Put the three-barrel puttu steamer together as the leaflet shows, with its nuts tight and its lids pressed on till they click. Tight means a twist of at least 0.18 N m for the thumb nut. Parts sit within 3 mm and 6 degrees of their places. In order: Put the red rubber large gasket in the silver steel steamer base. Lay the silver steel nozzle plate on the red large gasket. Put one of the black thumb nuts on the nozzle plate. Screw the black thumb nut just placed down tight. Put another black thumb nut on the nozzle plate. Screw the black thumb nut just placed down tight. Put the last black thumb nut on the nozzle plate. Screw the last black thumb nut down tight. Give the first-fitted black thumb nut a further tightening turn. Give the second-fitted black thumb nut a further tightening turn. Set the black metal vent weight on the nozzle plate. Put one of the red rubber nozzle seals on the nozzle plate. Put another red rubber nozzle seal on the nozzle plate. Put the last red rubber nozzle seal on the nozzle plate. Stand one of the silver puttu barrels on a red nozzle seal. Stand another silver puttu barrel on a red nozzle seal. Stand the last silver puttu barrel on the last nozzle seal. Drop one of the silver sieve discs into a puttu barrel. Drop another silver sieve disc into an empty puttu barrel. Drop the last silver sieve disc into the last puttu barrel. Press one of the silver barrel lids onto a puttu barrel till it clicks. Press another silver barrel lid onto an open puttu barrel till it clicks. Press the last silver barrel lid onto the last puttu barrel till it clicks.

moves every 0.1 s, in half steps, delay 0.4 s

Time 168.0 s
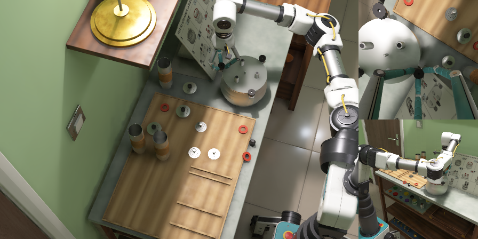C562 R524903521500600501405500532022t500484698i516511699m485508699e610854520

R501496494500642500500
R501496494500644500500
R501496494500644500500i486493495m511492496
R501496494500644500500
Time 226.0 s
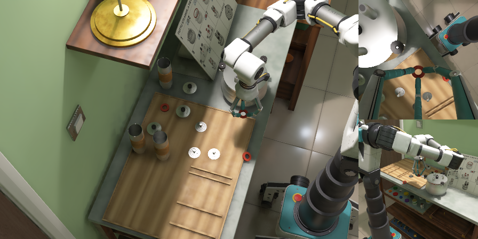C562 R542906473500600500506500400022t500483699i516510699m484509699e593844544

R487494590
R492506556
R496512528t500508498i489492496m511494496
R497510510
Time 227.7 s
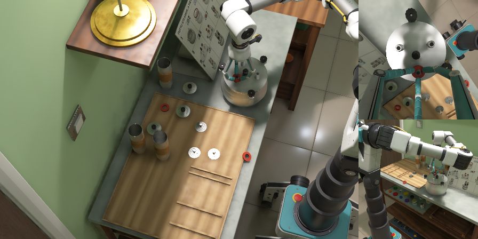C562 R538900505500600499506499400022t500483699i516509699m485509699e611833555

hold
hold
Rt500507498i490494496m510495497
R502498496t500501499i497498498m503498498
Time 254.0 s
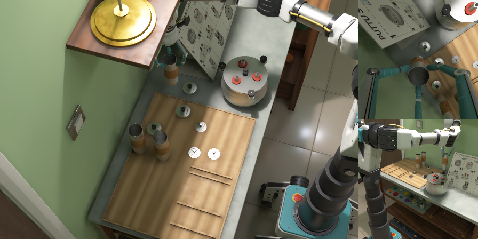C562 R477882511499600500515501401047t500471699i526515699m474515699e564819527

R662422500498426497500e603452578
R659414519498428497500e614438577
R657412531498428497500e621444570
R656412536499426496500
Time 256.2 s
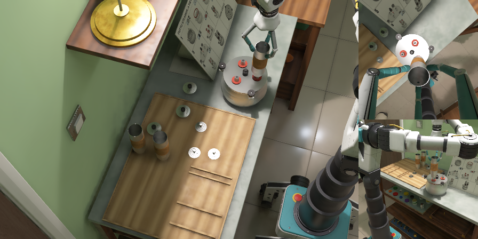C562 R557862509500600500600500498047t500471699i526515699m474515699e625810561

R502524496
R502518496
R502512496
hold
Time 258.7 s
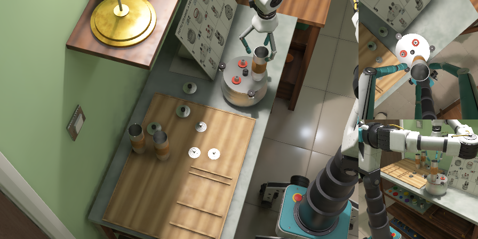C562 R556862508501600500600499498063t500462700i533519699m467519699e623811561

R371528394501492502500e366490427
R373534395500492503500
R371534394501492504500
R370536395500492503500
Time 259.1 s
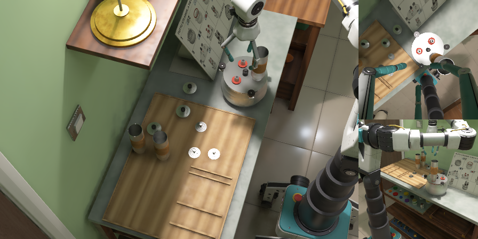C562 R538859494502600500600498503067t500460700i535520699m465520699e600809555

R370536395500492503500
R370538395500492503500
R371538394499492506500
R373540395499492506500
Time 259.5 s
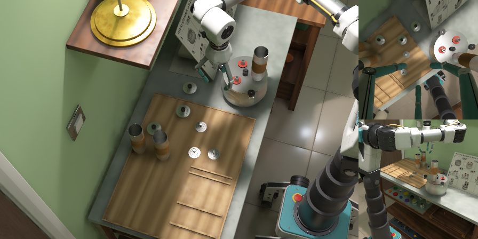C562 R516864477502600500600498507067t500460700i535520699m465520699e577808541

R373546395499492506500
R379556403500492503500
R389566411500492503500
R413568430
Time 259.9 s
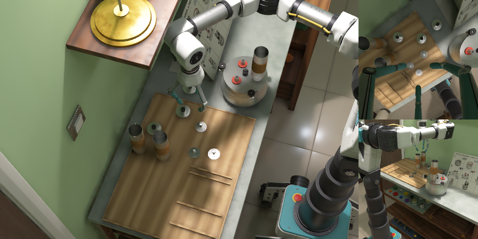C562 R494871460502600500599498512067t500460700i535520699m465520699e559809522

R443564453501494504500
R469550475
R487534492
R496520498
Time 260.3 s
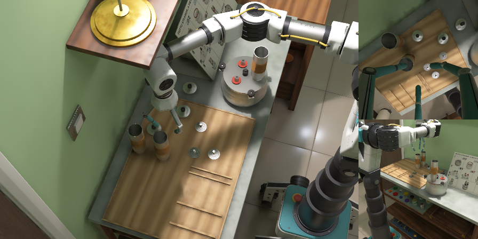C562 R473880444502600500599498516067t500460700i535520699m465520699e546812498

hold
hold
hold
hold
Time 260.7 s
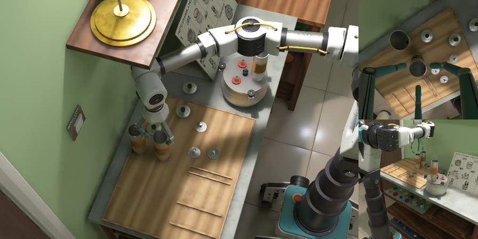C562 R468888440501600500598499518067t500460700i535520699m465520699e543815487

R502512496
R500528497
R500540497
R500542497
R500534497
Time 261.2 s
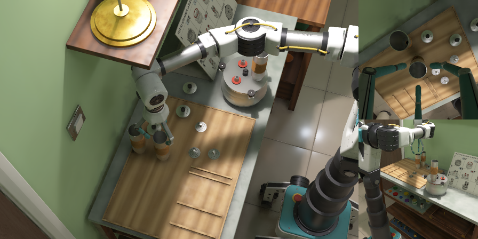C562 R467889440500600500598500518067t500460700i535520699m465520699e543816487

R502522499t500503500i498499500m502499500
R500510497t500509500i493496500m507496500
R503504498t500512500i490494500m510494500
R503502498t500511500i490494500m510494500
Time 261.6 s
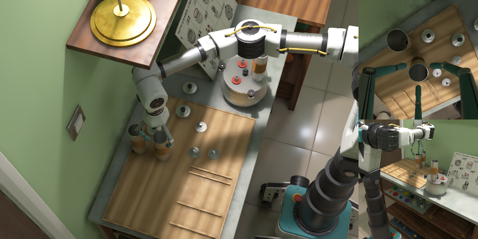C562 R467895440500600500598500518067t500460700i535520699m465520699e544819486

Rt500506500i496497500m504497500
Rt500504499i496497499m504498499
Rt500510497i488493497m511493497
Rt500515495i481489494m518489494
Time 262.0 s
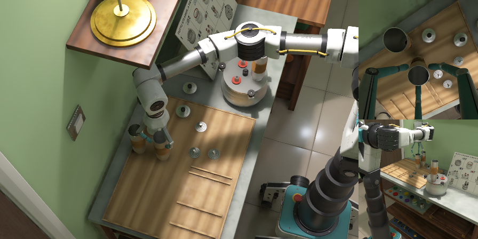C562 R467898440500600500598500518053t500468700i529517700m471517699e544821486

Rt500516495i479488493m520488494
hold
Ri480488494
Rm520489494
hold
R500500497
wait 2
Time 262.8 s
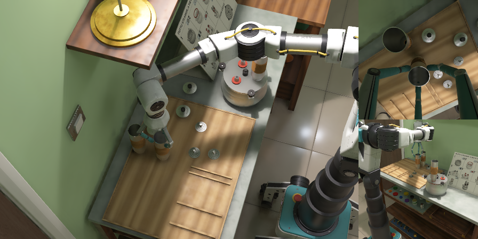C562 R467898440500600500598500518046t500472699i526516699m474516699e544821486

hold
R502486499
R504468499500496500500
R514436509498486501500
R532414526498474501500
R561418559500462500500
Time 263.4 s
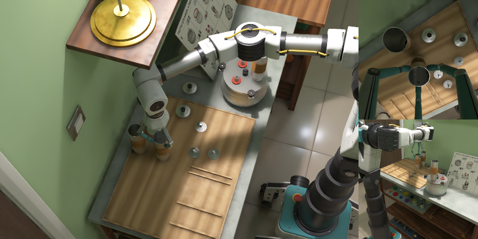C562 R467898440500600500598500518046t500472699i526516699m474516699e544821486

R591440589500454500500
R608454609500450500500
R615458619500450500500
R615454619500450497500
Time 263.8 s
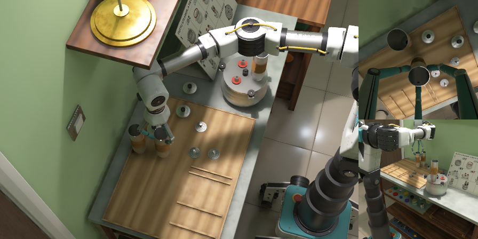C562 R469891442500600500597500525046t500472699i526516699m474516699e544817490

R614448617500448497500
R610444615500448497500
R608440616500448497500
R608440616500448497500
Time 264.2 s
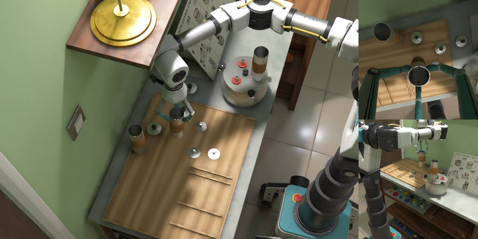C562 R484882458498600500587501550046t500472699i526516699m474516699e554814515

R608438616500448497500
R608438616500448497500t500514497
R608438616500450497500
R608442616500450497500
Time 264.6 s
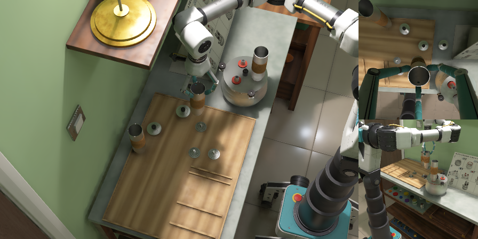C562 R503874478499600500569501573046t500472699i526516699m474516699e571811535

R608450616502450499500
R603464613502452499500e638490549
R597482605502456499500
R574504577500464497500
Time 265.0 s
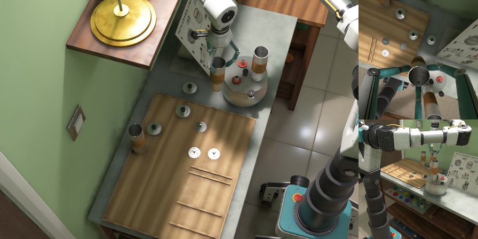C562 R521864498499600499544501590046t500472699i526516699m474516699e591808550

R549522549500474497500
R523526521500482497500
R508520507502490499500
hold
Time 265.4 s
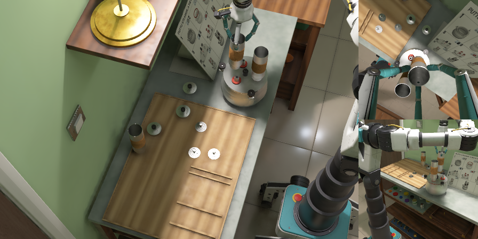C562 R538858517499600500518501598046t500472699i526516699m474515699e614806559

R503502498
Rm521490494
hold
hold
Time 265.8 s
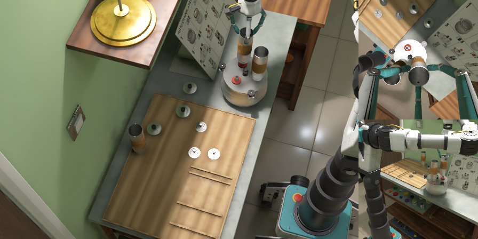C562 R544862524500600499505501600046t500472699i526516699m474515699e622807561

R502500496503500500500
R502502496
R501506494
R502508496
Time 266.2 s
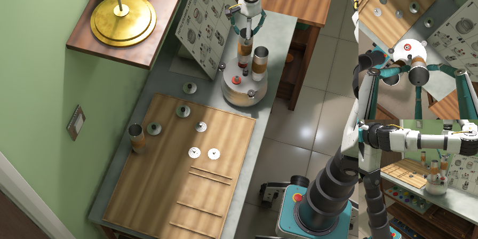C562 R545862524500600500504500600046t500472699i526516699m474516699e622808561

R502512496
R502516496
R502520496501500502500
R502522496
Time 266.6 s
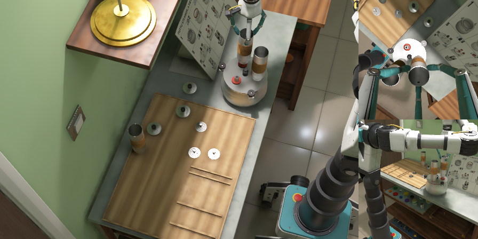C562 R545863524500600501504499600046t500472699i526516699m474516699e622808561

R503520498
R500514497
R500506497
hold
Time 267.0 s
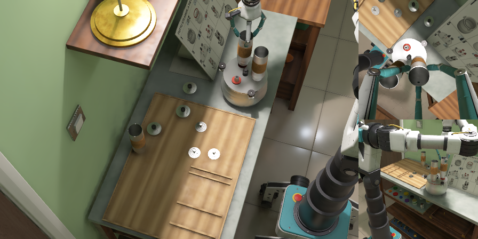C562 R545866524500600501504499600046t500472699i526516699m474516699e623809561

hold
Rt500510498i484491496m515492496
Rt500503500i495497499m505497499
Rt500499500i501500500m499500500
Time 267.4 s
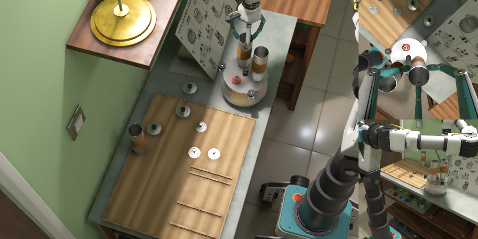C562 R545869524500600501504499600046t500472699i526516699m474516699e623810561

Rt500499500i501501500m499501500
Rt500498500i501501500m499501500
Rt500498500i502501500m498501500
Rt500494500i505503500m495503500
Rt500493500m495503500
Rm496502500
Ri501500500
R502490496
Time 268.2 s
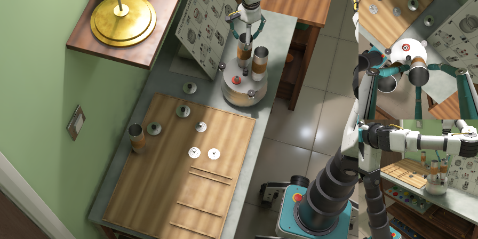C562 R545869524500600501504499600053t500468699i529517700m471517699e623810561

R502480496
R502460496
R500442497
R500436497
R500444497
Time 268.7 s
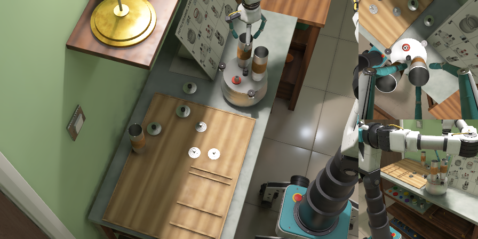C562 R545869524500600501504499600063t500462699i533519700m467520699e623810561

R502460496
R503474498
hold
R500490497
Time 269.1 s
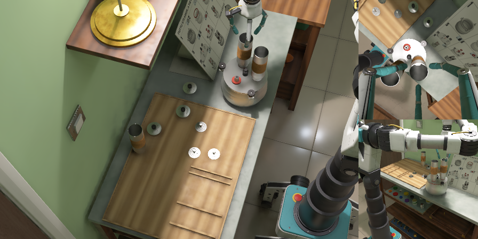C562 R544862524499600501504499600063t500462699i533519700m467520699e622808561

hold
hold
R502498496
hold
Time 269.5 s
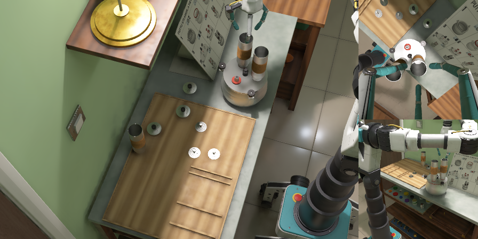C562 R545857524499600501504499600063t500462699i533519700m467520699e621806561

hold
B500506500
B501516500
B502529500
B502541500
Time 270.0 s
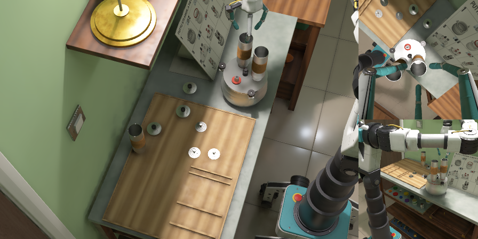C562 R545856524499600501504499600063t500462699i533519700m467520699e621806561

B502552500
B503559500
B503564500
B503567500
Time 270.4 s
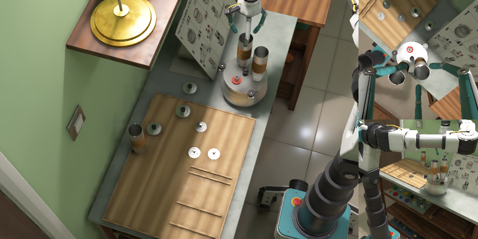C562 R542857518499600501504499600063t500462699i533519700m467520699e618806555

B504567500
B504565500
B503561500
B503556500
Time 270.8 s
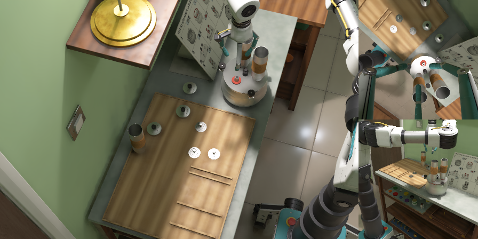C562 R533856492499600502504498600063t500462699i533519700m467520699e609806532

B503548500
B502538500
B501526500
B500513500
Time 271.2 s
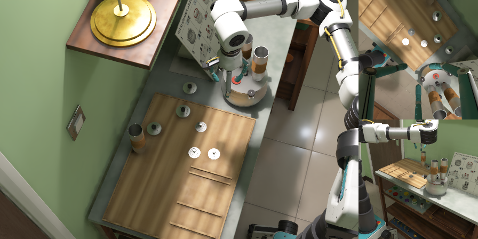C562 R525856466500600502504498600063t500462699i533519700m467520699e602806507

hold
hold
hold
hold
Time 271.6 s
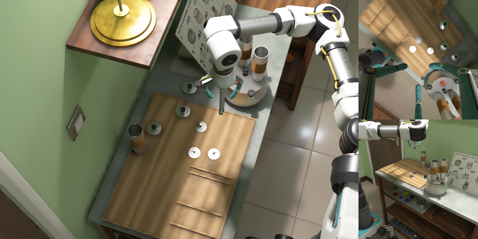C562 R520856452500600502504498600063t500462699i533519700m467520699e598807491

hold
hold
hold
hold
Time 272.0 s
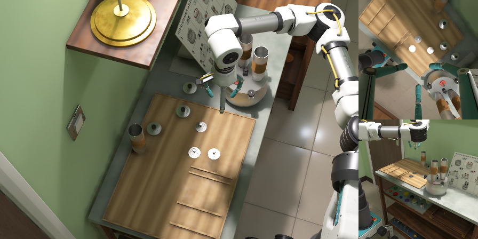C562 R521857455499600501504499600063t500462699i533519700m467520699e598807491

hold
hold
R485504496500518500500t500498500i502501500m498501500
R464512495500540500500
